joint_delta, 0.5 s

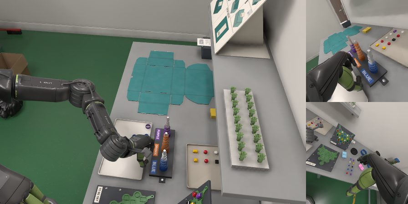R joints 120 36 -81 109 -94 96 -107, 444 -103 334, 0 0 -100, 100 0 0, 96, tips 15 -12 123, 21 106 124, 4 106 125, -13 107 122, -28 104 102. L joints 71 32 -75 81 29 -108 130, 605 286 52, 31 8 -95, -7 -99 -10, 21, tips 16 -20 107, 17 -68 108, 7 -44 70, -9 -40 62, -21 -40 56. Torso joints 348. Base. Camera 787 -288 913, -21 69 -69, 95 30 1

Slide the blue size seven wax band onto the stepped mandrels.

R501499500497500500498500 L444671492777525581447501t500498500i500496500m500500503r499500503l500500503 T499 B500500500
